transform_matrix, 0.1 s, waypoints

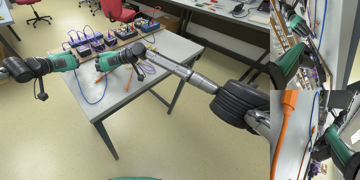R 623 156 25, 66 50 -56, -58 81 4, 12, tips 15 28 124, 15 67 125, 7 44 74, -10 40 66, -22 39 60. L 618 286 41, 81 19 -55, -25 97 -4, 1, tips 15 -35 124, 16 -57 126, 7 -44 64, -10 -42 57, -22 -41 52. Base. Head 0 40. Camera 162 0 401, 64 0 -77, 0 -100 0
right matrix: -0.476 -0.583 0.658 0.623 -0.300 0.811 0.502 0.156 -0.827 0.041 -0.561 0.025; gripper: 0.012; thumb: 0.015 0.028 0.124; index: 0.015 0.067 0.125; middle: 0.007 0.044 0.074; ring: -0.010 0.040 0.066; little: -0.022 0.039 0.060
left matrix: -0.527 -0.253 0.811 0.618 -0.171 0.967 0.190 0.286 -0.832 -0.039 -0.553 0.041; gripper: 0.001; thumb: 0.015 -0.035 0.124; index: 0.016 -0.057 0.126; middle: 0.007 -0.044 0.064; ring: -0.010 -0.042 0.057; little: -0.022 -0.041 0.052
base: 0.000 0.000 0.000
head: 0.000 0.697

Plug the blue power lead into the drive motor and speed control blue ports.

right matrix: -0.491 -0.525 0.695 0.623 -0.261 0.850 0.458 0.155 -0.831 0.043 -0.555 0.021; gripper: 0.011; thumb: 0.015 0.027 0.125; index: 0.015 0.067 0.126; middle: 0.007 0.044 0.075; ring: -0.010 0.040 0.067; little: -0.021 0.039 0.059
left matrix: -0.525 -0.256 0.812 0.619 -0.172 0.966 0.194 0.286 -0.834 -0.038 -0.551 0.042; gripper: 0.000; thumb: 0.016 -0.044 0.122; index: 0.017 -0.047 0.123; middle: 0.007 -0.045 0.064; ring: -0.010 -0.041 0.057; little: -0.021 -0.041 0.052
base: 0.000 0.000 -0.001
head: 0.003 0.695
